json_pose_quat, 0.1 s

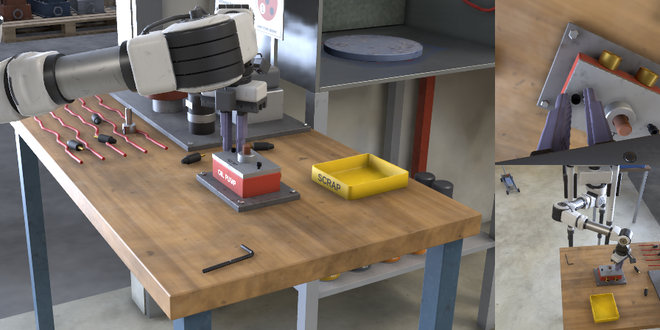R 708 72 73, 1 0 -100, 61 -79 0, 15. Base. Camera 111 -1075 528, 45 82 -36, 88 -48 1
{"arm": {"position": [0.708, 0.072, 0.073], "rotation": [0.000, 0.947, 0.320, 0.004], "gripper": 0.015}, "base": [0.000, 0.000, 0.000]}

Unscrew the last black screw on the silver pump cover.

{"arm": {"position": [0.708, 0.073, 0.074], "rotation": [0.001, 0.999, 0.052, 0.002]}}
